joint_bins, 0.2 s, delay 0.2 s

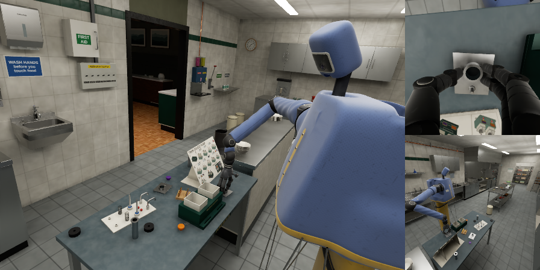R joints 82 76 -123 116 -53 -19 56, 473 -526 36, 0 0 -100, 36 93 0, 38, tips 0 -32 177, 15 28 178, -15 29 178. Torso joints 907. Base. Camera 250 842 921, 28 -90 -34, -94 -32 8

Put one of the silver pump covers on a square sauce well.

130 130 130 131 123 128 130 33 128 128 128 128 128 128 128 128 128 128 128 128 128
